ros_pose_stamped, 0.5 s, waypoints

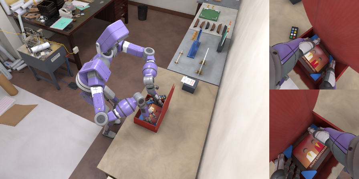R 491 -217 75, 35 64 -69, 14 -76 -64, 41, tips 68 88 86, 33 137 103, 5 151 105, -23 142 101. L 498 -192 112, 0 -72 -69, -49 -61 63, 42, tips 68 -88 87, 33 -137 103, 6 -153 103, -22 -144 98. Base. Camera 540 -988 1269, -15 62 -77, 97 24 1
right_pose: {position: {x: 0.4906, y: -0.2165, z: 0.0750}, orientation: {x: -0.918, y: -0.001, z: -0.192, w: 0.347}}
right_gripper: {position: 0.0414}
right_thumb: {thumb_x: 0.0682, thumb_y: 0.0880, thumb_z: 0.0863}
right_index: {index_x: 0.0329, index_y: 0.1374, index_z: 0.1031}
right_middle: {middle_x: 0.0047, middle_y: 0.1513, middle_z: 0.1046}
right_ring: {ring_x: -0.0228, ring_y: 0.1415, ring_z: 0.1006}
left_pose: {position: {x: 0.4975, y: -0.1923, z: 0.1121}, orientation: {x: 0.890, y: -0.232, z: 0.101, w: 0.379}}
left_gripper: {position: 0.0421}
left_thumb: {thumb_x: 0.0683, thumb_y: -0.0878, thumb_z: 0.0868}
left_index: {index_x: 0.0334, index_y: -0.1372, index_z: 0.1032}
left_middle: {middle_x: 0.0056, middle_y: -0.1526, middle_z: 0.1029}
left_ring: {ring_x: -0.0220, ring_y: -0.1444, ring_z: 0.0982}
base: {forward: 0.0000, left: 0.0000, turn_left: 0.000}

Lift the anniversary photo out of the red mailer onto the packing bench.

right_pose: {position: {x: 0.4918, y: -0.2084, z: 0.0817}, orientation: {x: -0.911, y: -0.005, z: -0.194, w: 0.363}}
right_gripper: {position: 0.0256}
right_thumb: {thumb_x: 0.0684, thumb_y: 0.0878, thumb_z: 0.0864}
right_index: {index_x: 0.0333, index_y: 0.1368, index_z: 0.1027}
right_middle: {middle_x: 0.0069, middle_y: 0.1340, middle_z: 0.1190}
right_ring: {ring_x: -0.0196, ring_y: 0.1271, ring_z: 0.1134}
left_pose: {position: {x: 0.4947, y: -0.1992, z: 0.1141}, orientation: {x: 0.882, y: -0.232, z: 0.099, w: 0.398}}
left_gripper: {position: 0.0271}
left_thumb: {thumb_x: 0.0685, thumb_y: -0.0875, thumb_z: 0.0870}
left_index: {index_x: 0.0335, index_y: -0.1373, index_z: 0.1030}
left_middle: {middle_x: 0.0053, middle_y: -0.1349, middle_z: 0.1179}
left_ring: {ring_x: -0.0222, ring_y: -0.1315, ring_z: 0.1087}
